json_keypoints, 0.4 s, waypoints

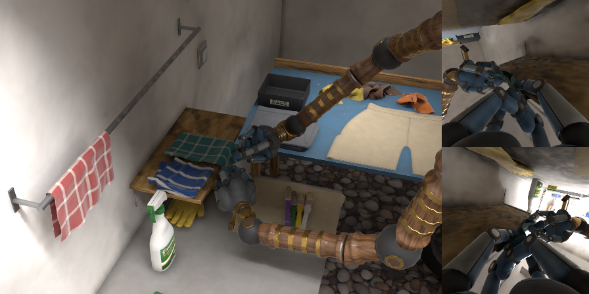R 721 -220 1078, 55 84 -1, -70 47 54, 0, tips 0 -2 173, -26 0 110, 0 16 180, 17 0 141. L 720 -121 1083, 54 -84 0, 71 46 -54, 0, tips 0 10 178, -27 0 110, 0 -9 177, 14 0 140. Base. Camera 279 1205 2206, 27 -76 -59, -95 -32 -1
{"right": {"points": [655.4, -320.7, 1079.0, 728.2, -225.0, 1073.0, 714.2, -215.7, 1083.8], "thumb": [0.0, -2.2, 173.2], "index": [-25.7, 0.0, 109.7], "middle": [-0.2, 15.8, 179.9], "ring": [17.2, 0.1, 141.0]}, "left": {"points": [655.1, -19.9, 1083.1, 727.1, -116.2, 1077.4, 712.9, -125.4, 1088.2], "thumb": [0.0, 10.5, 178.4], "index": [-26.8, -0.1, 110.3], "middle": [0.0, -9.1, 177.0], "ring": [14.4, 0.3, 139.7]}, "base": [0.0, 0.0, 0.000]}

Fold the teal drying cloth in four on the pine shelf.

{"right": {"points": [642.0, -321.9, 1088.9, 714.9, -226.5, 1080.2, 702.5, -217.9, 1093.4], "thumb": [0.0, 1.4, 170.9], "index": [-25.2, 0.0, 113.0], "middle": [0.0, 2.8, 173.0], "ring": [24.4, 0.1, 130.6]}, "left": {"points": [638.2, -21.0, 1093.9, 710.0, -117.2, 1084.7, 697.6, -125.7, 1097.9], "thumb": [0.0, -0.9, 170.8], "index": [-26.2, -0.2, 114.3], "middle": [0.0, -0.9, 172.5], "ring": [20.7, 0.2, 128.8]}}
